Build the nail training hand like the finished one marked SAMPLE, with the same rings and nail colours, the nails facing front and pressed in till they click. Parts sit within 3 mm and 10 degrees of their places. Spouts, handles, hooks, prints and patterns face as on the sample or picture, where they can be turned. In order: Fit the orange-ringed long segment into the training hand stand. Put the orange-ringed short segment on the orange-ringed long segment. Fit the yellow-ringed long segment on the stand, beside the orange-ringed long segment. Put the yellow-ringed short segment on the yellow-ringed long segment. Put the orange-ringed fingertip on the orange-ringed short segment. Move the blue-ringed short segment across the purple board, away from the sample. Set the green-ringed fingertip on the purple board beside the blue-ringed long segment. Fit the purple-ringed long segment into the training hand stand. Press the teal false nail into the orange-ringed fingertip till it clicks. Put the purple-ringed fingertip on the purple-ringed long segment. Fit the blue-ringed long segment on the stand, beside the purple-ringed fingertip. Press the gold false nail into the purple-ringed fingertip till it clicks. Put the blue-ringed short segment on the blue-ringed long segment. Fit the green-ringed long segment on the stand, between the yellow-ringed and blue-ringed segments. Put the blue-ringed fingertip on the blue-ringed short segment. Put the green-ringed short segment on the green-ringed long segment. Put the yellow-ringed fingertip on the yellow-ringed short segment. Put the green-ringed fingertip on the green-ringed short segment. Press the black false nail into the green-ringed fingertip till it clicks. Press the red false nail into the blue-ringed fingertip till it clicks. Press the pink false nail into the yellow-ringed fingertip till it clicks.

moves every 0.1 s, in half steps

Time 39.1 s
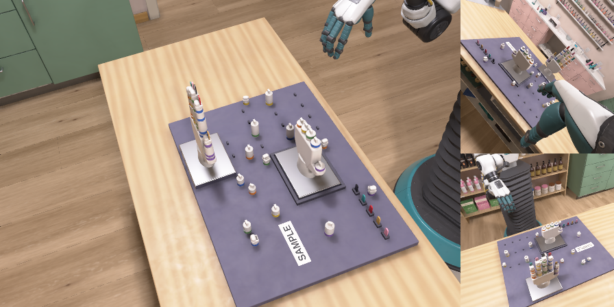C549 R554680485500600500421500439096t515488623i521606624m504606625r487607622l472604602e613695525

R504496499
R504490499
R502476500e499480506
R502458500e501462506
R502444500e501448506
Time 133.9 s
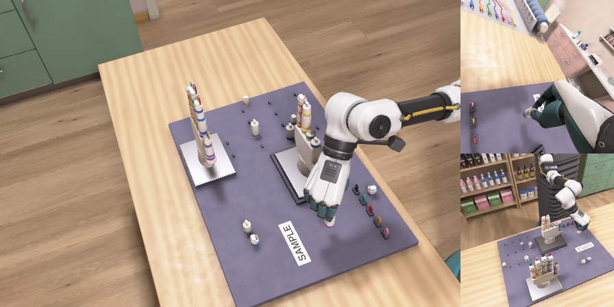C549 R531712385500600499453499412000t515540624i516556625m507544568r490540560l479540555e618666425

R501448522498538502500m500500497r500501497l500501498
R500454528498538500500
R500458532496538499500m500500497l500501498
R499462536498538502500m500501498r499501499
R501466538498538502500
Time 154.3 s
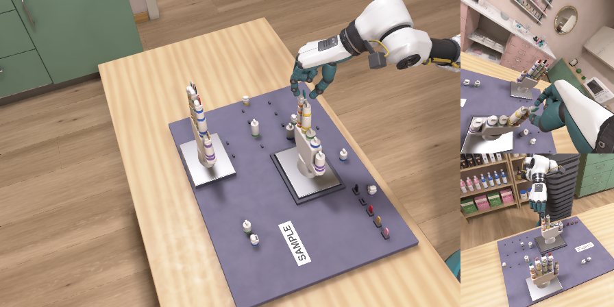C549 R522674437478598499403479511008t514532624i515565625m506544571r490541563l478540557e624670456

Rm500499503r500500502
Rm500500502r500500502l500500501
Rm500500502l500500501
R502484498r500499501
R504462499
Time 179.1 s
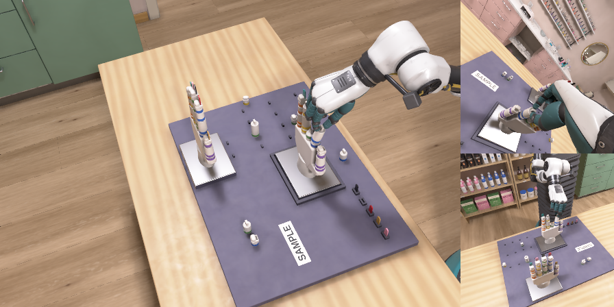C549 R528681418479597515406485468000t515535624i516556626m506544574r490541566l478539559e627675441

Rt500504500i500494499
Rt500506499
Rt500506498i501493498
Rt502516495i503484494m500500498r500500498l501500498
Rt503524490i505475488m500500497r500500497
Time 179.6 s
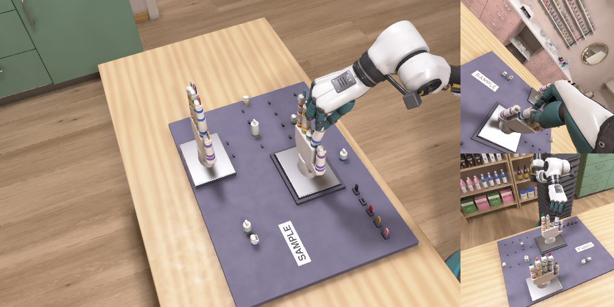C549 R528681419479597515406485468000t515538625i517553626m506544573r490541565l479539558e627675441

Rt503526488i505473486m500500497l501500497
Ri505472486m500500497r500500497
R502496500497502495500t503525489m500500497r500500497l501500498
R497494504491502489500m500500497l500500498
R495494507488500482500m500500497r500500497l500500498
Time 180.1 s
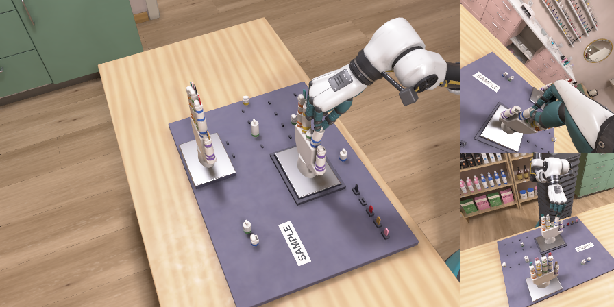C549 R528680419484598511406488469000t515539624i516553626m507544568r490541561l479539555e625674442

R492494511487500480500
R492494511487500480500m500500497r500501497l500501498
R492494511487500480500
R495494507490500484500m500500497l500501498
Rm500501498r499501498
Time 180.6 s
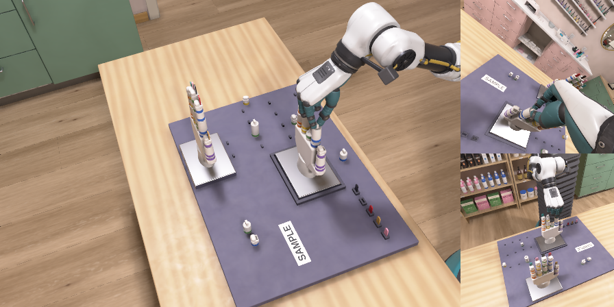C549 R525680421499600501405500470000t515539624i516553626m507544564r490541557l479540552e619667445

R504494501498500498500
hold
Rr500501499l500501499
R504496501502502500500
R504498499502510502500
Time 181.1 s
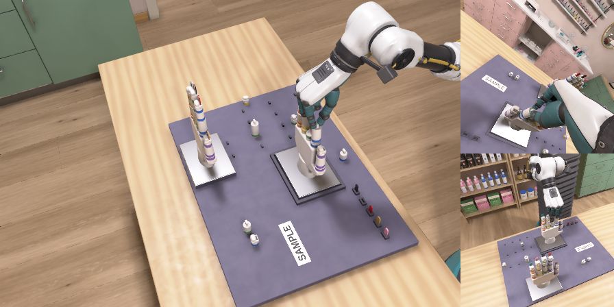C549 R526680421500600500404500471000t515539624i517553626m507545563r490543556l478541551e618667446

R506500499503518505500
R506502499502514502500
R506506499502506500500
R504510499
R504514499
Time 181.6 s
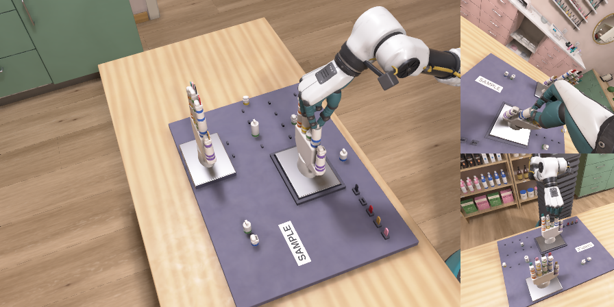C549 R526681421497600501402497479000t514539624i516553626m507545563r490543556l478541551e620669443

R504518499
R506522499
R506526499
R504526499
R504528499
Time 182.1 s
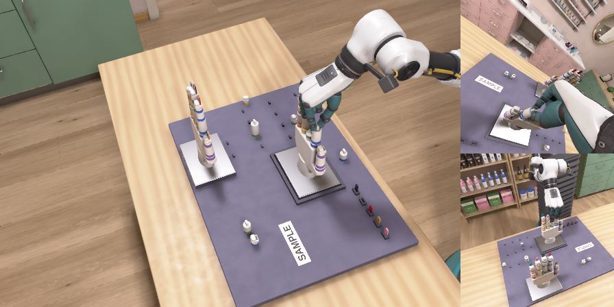C549 R526682420496600501402497479000t514539624i516553626m507545563r490543556l478541551e620669444

R506532499
R506536501
R506540501
R506546501
R496500497500500500500
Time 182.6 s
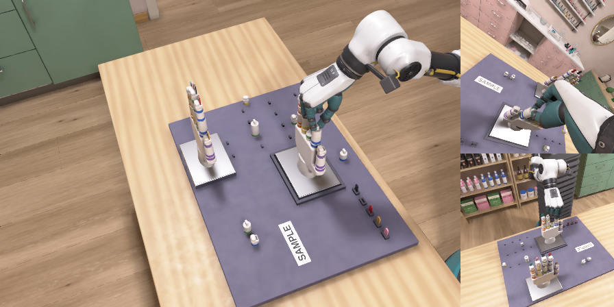C549 R526682420495600501402495479000t514540624i516554626m507545563r490543556l478541551e621670444

hold
hold
Rt504526488i505474487
hold
hold
R502496498
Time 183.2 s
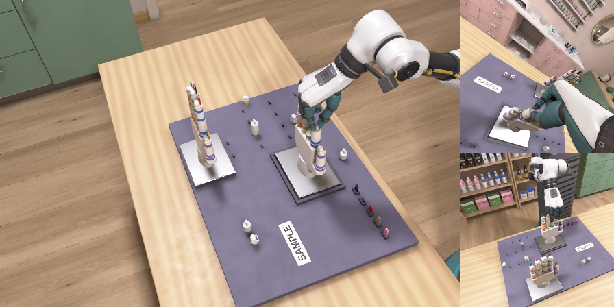C549 R525682420495600501402496479000t514538624i517552626m507545563r490543556l478541551e620669444

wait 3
Rt503524490i504477489
Rt502511496i502489496
Rt500499500i500501500
Rt500497500i499503500
Rt500495500i499504500
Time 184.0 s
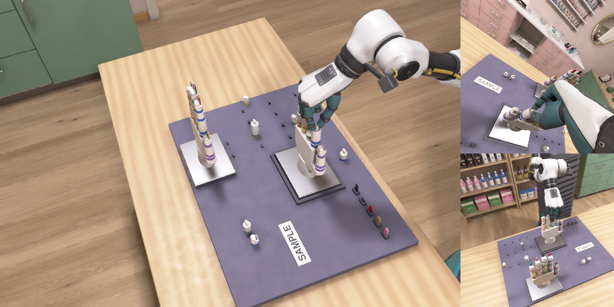C549 R525682420495600501402496479000t514536624i517554626m507545563r490543556l478541551e620669444

Rt500491500i498511499m500499503r500499502l500499501
Rt501491500i499509499m500500504r500498506l501498505
Rt501492500i499506500m500497505r500499505l500499504
Rt501501500m500499506r500498504l501499506
R504484499m500500505r500499505
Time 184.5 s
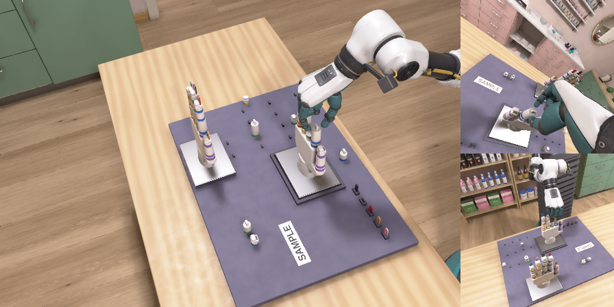C549 R525682420495600501402496479011t515527624i515563626m507542569r490541561l478540555e620669444

R505468497t500504500l501499504
R514466488m500500502l500500502
R528480476t500502500i500499500m499500503r500500502
R546504456500498498500t501504499i501494498m499500502r500500501
R561524442500494498500t500501500i500499500
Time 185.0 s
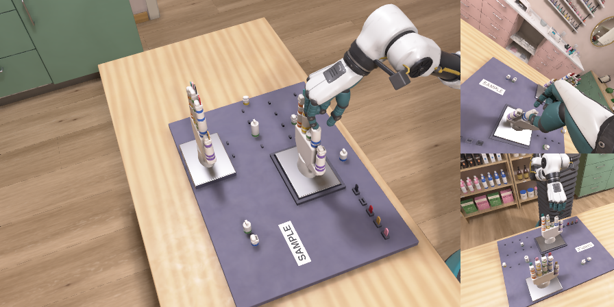C549 R530678416496600501402496478006t515532624i515562625m506543574r490540566l478539559e622671440

R568540435500494498500
R570550433500494500500
R570558435498492500500
R565564438498492498500
R560572444498492498500
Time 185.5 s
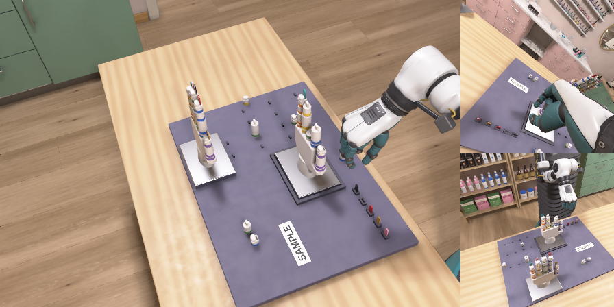C549 R547692399496600500404497472006t515532624i515562626m506543574r490540566l478539559e637683429

R554580449500494498500
R544590458500494498500
R533594468500494500500
R521584481500494500500
R514570490
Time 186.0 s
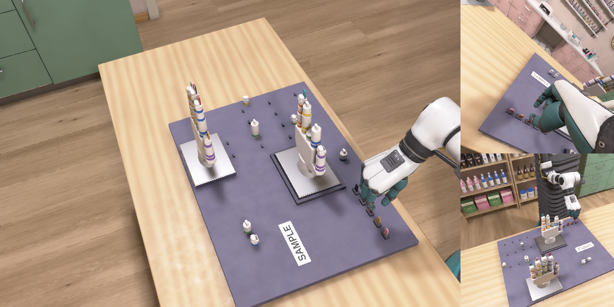C549 R557715389498600500406498467006t515532624i515562626m506543574r490540566l478539559e652689423

R506540497
R504516499
hold
hold
hold
R504502501498500498500
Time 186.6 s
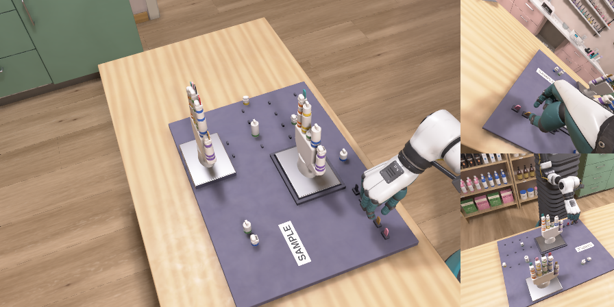C549 R557720389498600500406498467006t515532624i515562626m506543574r490540566l478539559e654690424

R504508503
R504510503500502498500
R504508501
R502506498
R502508498
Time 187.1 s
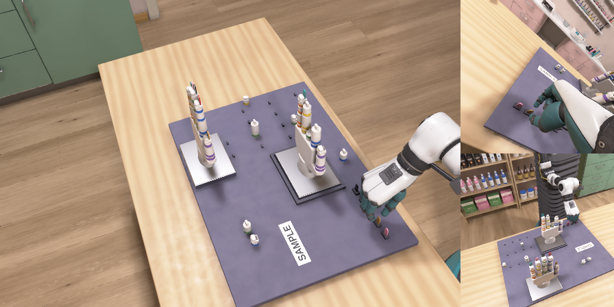C549 R558723389499600500405499468006t515532624i515562626m506543574r490540566l478539559e655690424

R502506498
R502502498
hold
R502498498
Rt500504500i501494500
hold
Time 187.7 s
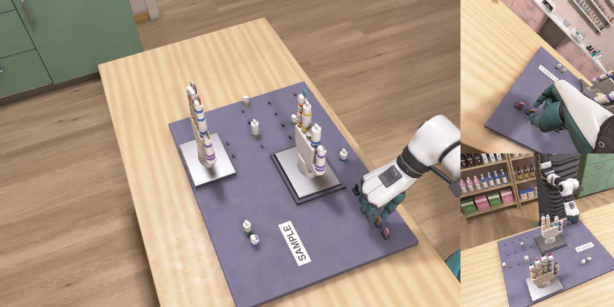C549 R558725389499600500405499467005t515532624i516561626m506543574r490540566l478539559e655690424

Rt500504500i501494500
Rt500504500i501494500
Rt500504500i501494499
Rt500504500i500495499
R502492500t500501500i500498499
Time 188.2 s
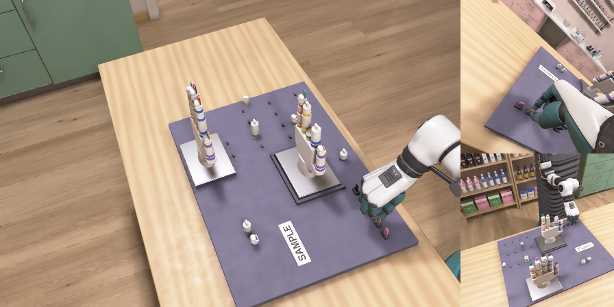C549 R558725389499600500405499467000t515538625i517553626m506543574r490540566l478539559e655690424

R502484500t501507497i501492497m500500499r500501499
R502470500t502514495i503484494m501500497r500500497l501500497
R500456498t502519492i504480491
R495438503500502502500m500500497r500500497
R486422514498504502500m500500497r500500497l501500498
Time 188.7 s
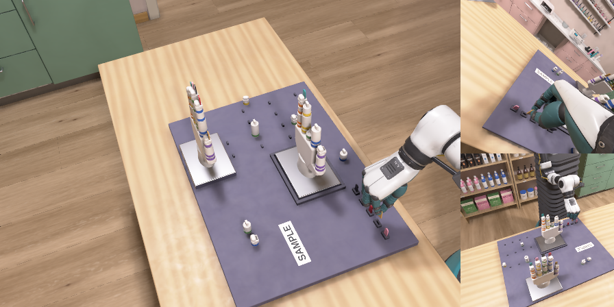C549 R557716390499600500405498468000t514539624i517550625m506543571r490540563l479539557e653689424

R472414526497506504500m500500497r500500497l501500498
R461414537497508506500t503518493m500500497r500500497l500500498
R452422542497510506500m500500497r500500497l500500498
R447428547497510506500
R443434551497510506500m500500497r500501498l500501498
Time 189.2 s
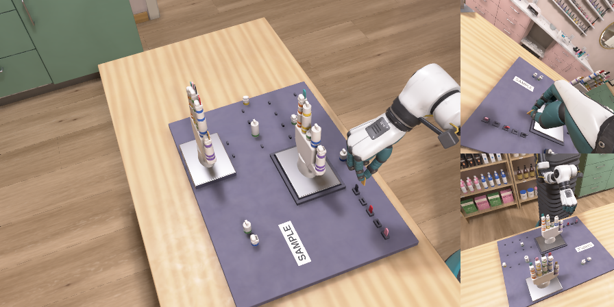C549 R546696399494600497403494475000t514539624i517550625m506543566r490540559l479539554e640684431

R442436555497510506500
R444442553497510506500
R447450549499508506500m500501498r499501499l500501499
R454464540499506506500
R468482530499504504500
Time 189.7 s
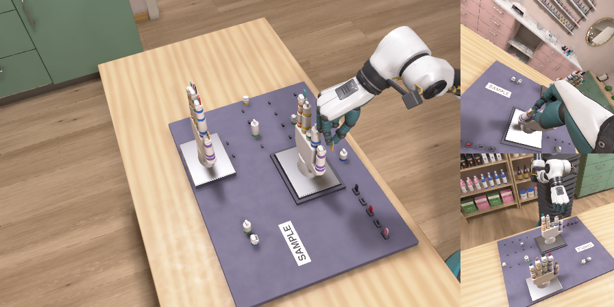C549 R531684412490599496402489482000t514539624i517550625m506544563r490541557l478541552e627676441

R481494518t504519493r500502499l500501499
hold
hold
hold
hold
hold
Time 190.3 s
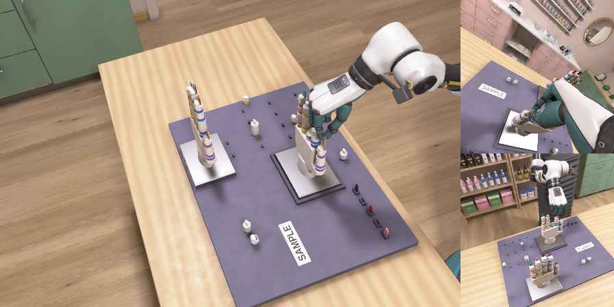C549 R529683414489599496402488483000t515539624i517551625m506544563r490543556l478542551e626675442

R504498501
hold
hold
R502496498
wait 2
R502498498498500498500
R502500498499502496500
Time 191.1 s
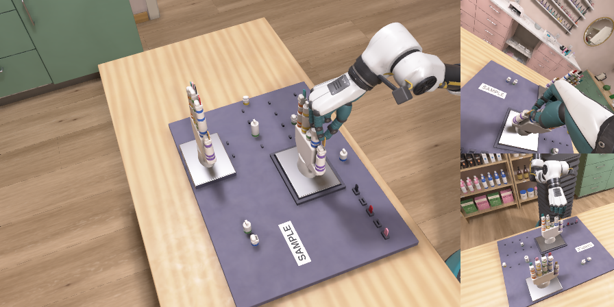C549 R529684414489599495402489483000t515539624i517551625m506544563r490543556l478542551e626675443

R500502500497504495500
R500504500497504494500
R502504500
R502504498
R504506499
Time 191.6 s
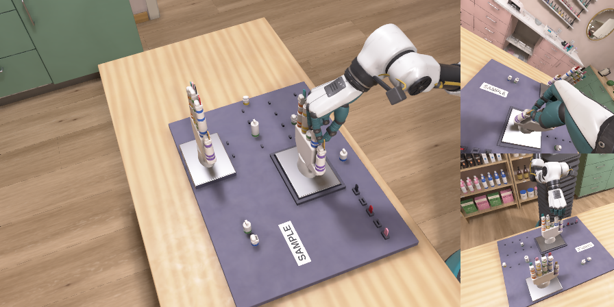C549 R528686414493600494401492486000t515539624i517551625m506544563r490543556l478542551e625674442

R504506499
R502506498
R502508498
R502496498
hold
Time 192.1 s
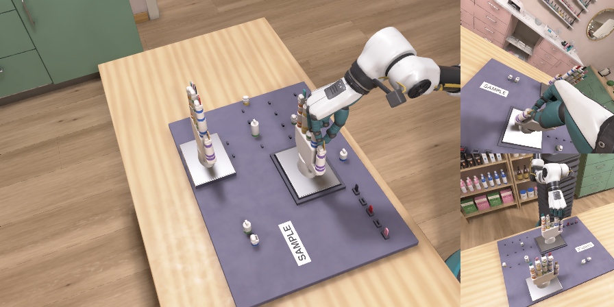C549 R529687414493600494401492486000t515540624i517551625m506544563r490543556l478542551e626674442

hold
hold
hold
hold
Rt505519492m500501500
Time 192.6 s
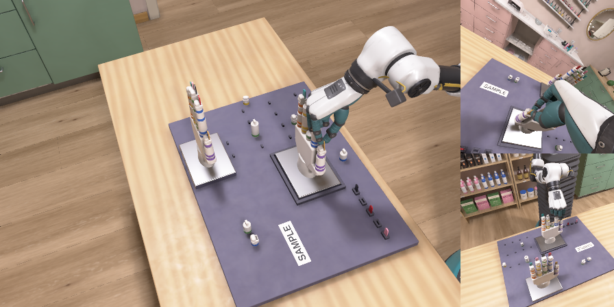C549 R529687414493600494401492486000t515540624i517551625m506544563r490543556l478542551e625674442

R504498501497500504500t506524488i505476488
R506500501495500509500t505525488
R508504501495500509500i505475488
R506506501
R504510501
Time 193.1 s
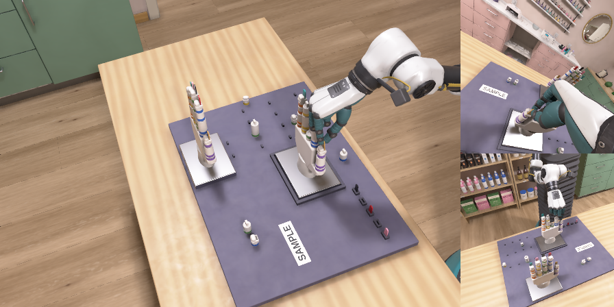C549 R529687415488599491402487486000t515541623i517552626m506545563r490543556l478542551e628676445

R502514498i505473486
R504516499
R504518499
R504522499
R504520499
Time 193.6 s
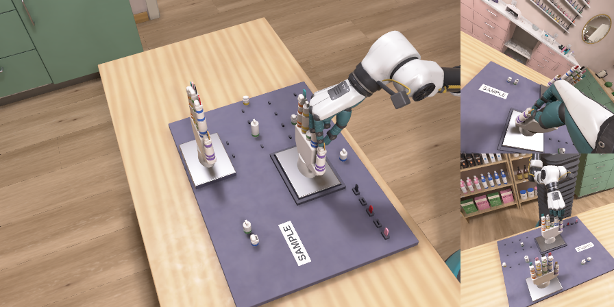C549 R529689415487599491402486486000t515541623i517551626m506545563r490543556l478542551e629677445

R504524499
R504526501t505522490
R504528501
Rt503522490
hold
hold
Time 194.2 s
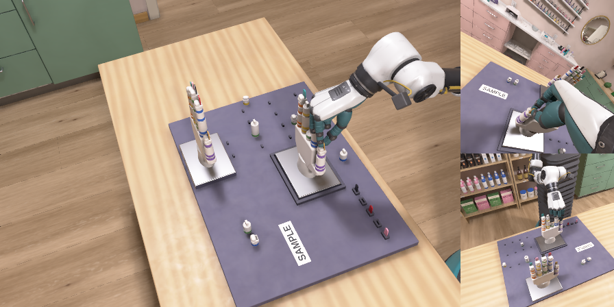C549 R529689415486599490402485486000t515542623i517552626m506545563r490543556l478542551e629677446

R502520498
R502512498
R502506498
R500502498
R502500498
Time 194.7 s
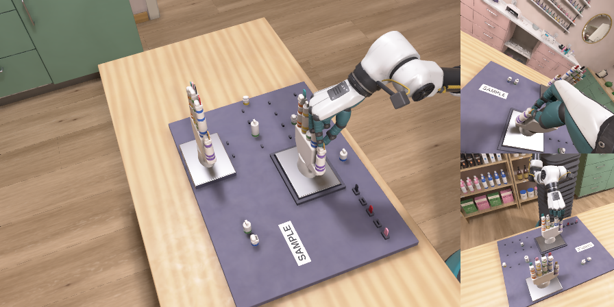C549 R529689415488599491402487486000t514542623i517552626m506545563r490543556l478542551e629676445

hold
hold
hold
R502502498500512500500
R502502498500524500500t503517493i503479491
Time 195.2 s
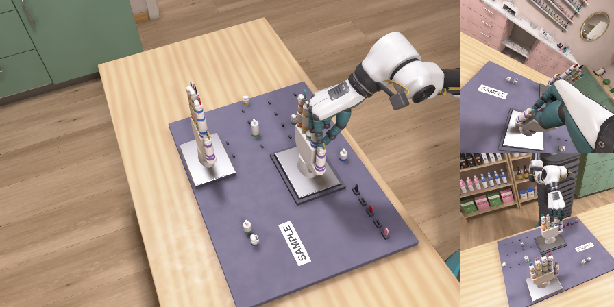C549 R529689415487599491401486491000t514542623i517552626m506545563r490543556l478542551e629677444

Rt501506498i501493497
R502502498500508500500t500499500i500501500
Rt501497500i500503500
Rt500495500i499504500
Rt501490501i498510499m500500502r500497503l500498504
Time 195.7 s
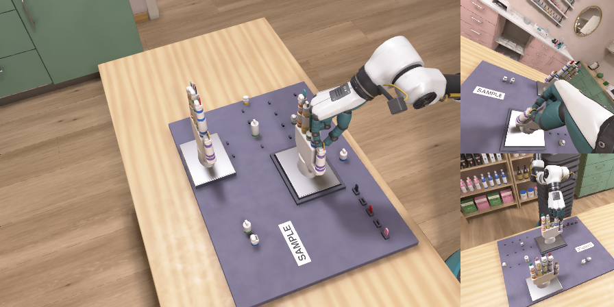C549 R529689415487599492401486497000t514537623i517556626m506545563r490543556l478542551e629677442

Rt501490501i498509499m500497506r500498508l500499503
Rt501496501i499505500m500498511r500499507l501498506
R502496498m500499508r500499506l501500503
R502480500m500500507r500500506l500500503
R506462499m500501508r500500507l500500502
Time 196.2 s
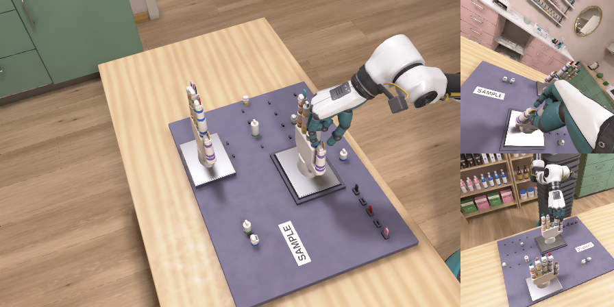C549 R529687415487599492401486497007t515531624i515563626m506543574r490540567l478540557e629677441

R521458493m500501504r500500502
R540472489m500501500r500500498
R551498497502498498500m500499498r500500498l500500501
R551520513503494496500m500500498r500500498
R543548536503488492500m500500498
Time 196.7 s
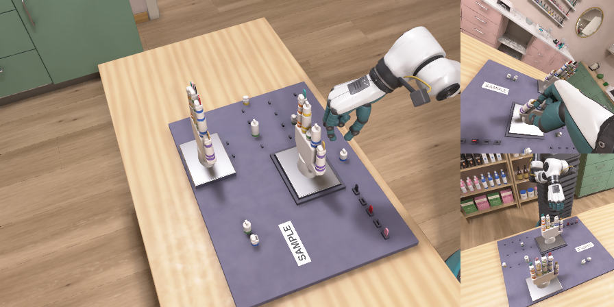C549 R539686415488599493401488494007t515531624i516562626m507543575r490540566l478540559e633680445

R533568557505482491500l501499501
R527580568507480491500
R523584570507478491500
R519584565507478491500
R518584559507480491500
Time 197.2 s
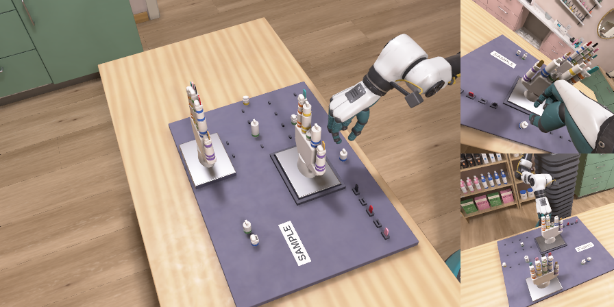C549 R545708433498600498403498475007t515531624i516562626m507544574r490540566l479539560e642678469

R515572540505488495500
R509558523502494498500
R505532511
R502512502
hold
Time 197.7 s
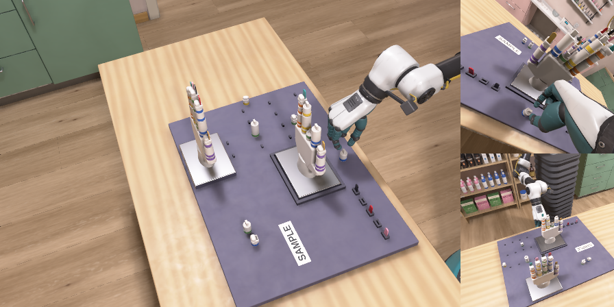C549 R547719438500600499404500471007t515531624i516562626m507544574r490540566l479539560e645677473

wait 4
R500496498
hold
R500496498
hold
hold
hold
R501504496500498500500
R501512496502496500500
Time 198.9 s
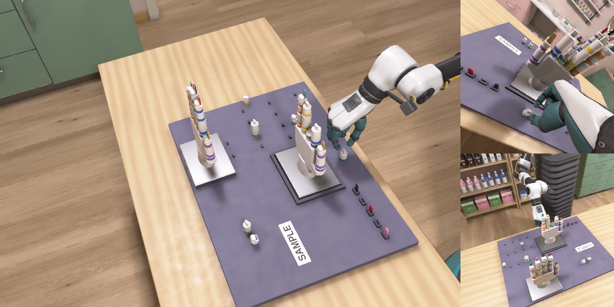C549 R546719438500600500404500471007t515531624i516562626m507544574r490540566l479539560e645678472

R501516496
R500514498500498500500
R500510498
R500506500
hold
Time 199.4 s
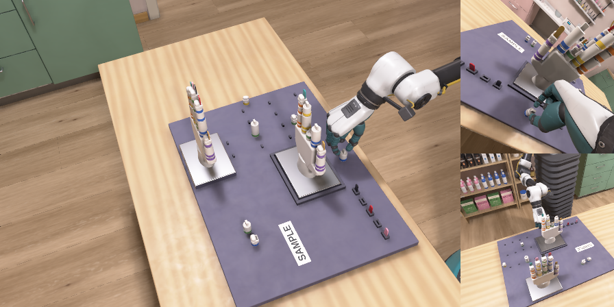C549 R546723437500600500405500469007t515531624i516562626m507544574r490540566l479539560e645679471

hold
Rt500504500i500494500
hold
Rt500504500i501494500
Rt500504500i501494500
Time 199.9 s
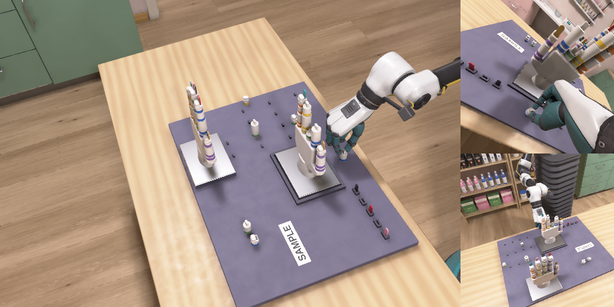C549 R546723438500600500405500469000t515535624i516556626m507544574r490540566l479539560e645679471

Rt500504500i501494499
Rt500504500
R502498498t500505498i501493497l500500499
Rt502515494i503484494m500500497r500500498l500500498
Rt503523490i505476489r500500497l500500497
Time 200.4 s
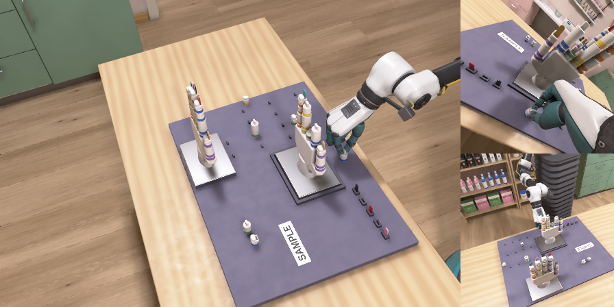C549 R546723437500600500405500469000t515538624i518552626m507544573r490540565l479539558e645679471

Rt503524490i504475488m500500497r500500497l501500497
R502494498t503524490m500500497r500500497
R502476498m500500497r500500497l501501498
R502452498t505524489m500500497r500500497l500500498
R500426500500502500500m500500497r500500497l500500498
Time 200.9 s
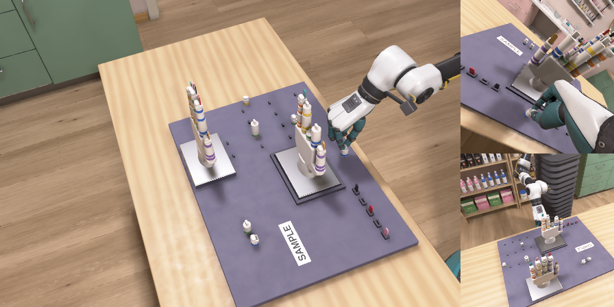C549 R546717437500600500405500469000t513538624i517552625m507544568r490540560l479539555e645677472

R500408498500504500500m500500497r500500497l500500498
R500396498500506500500
R499394496500508502500t506523490m500500497r500501498l500501498
R495396491498508502500
R490396486498508502500
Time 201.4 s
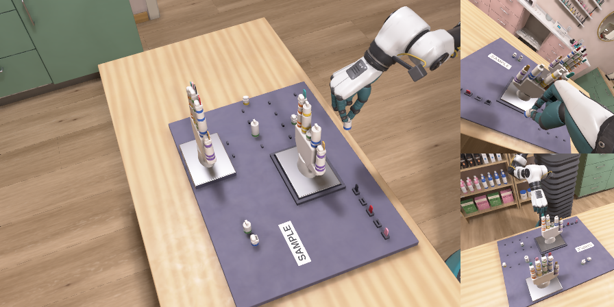C549 R545691437498600499403498475000t514538624i517552625m507544564r491540557l479540552e638669480

R480400481500506500500m500501499r499501499l500501499
R469404474500508500500
R459424464500508502500
R448442454500506502500t506524490r500502499
R443464448500506502500
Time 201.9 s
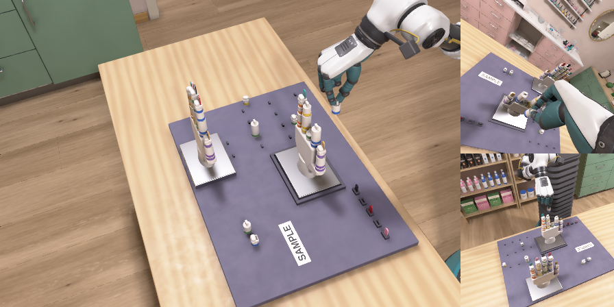C549 R534672428497600498402497481000t514538624i517552625m507545563r490542556l478541551e624668462

R441478447500506502500
R455494457
R470502472
R488502488
R498498498
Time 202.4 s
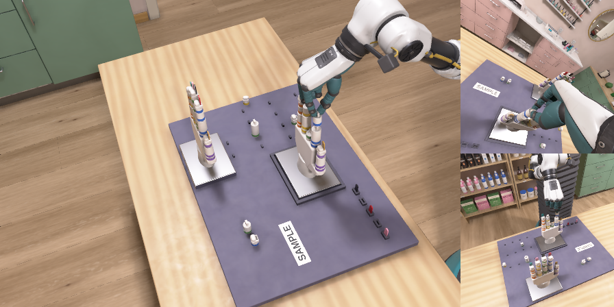C549 R525672421497600498401497483000t514538624i517552625m507545563r490543556l478541551e617665443

hold
hold
hold
R502498498500500502500
R504500501497500504500
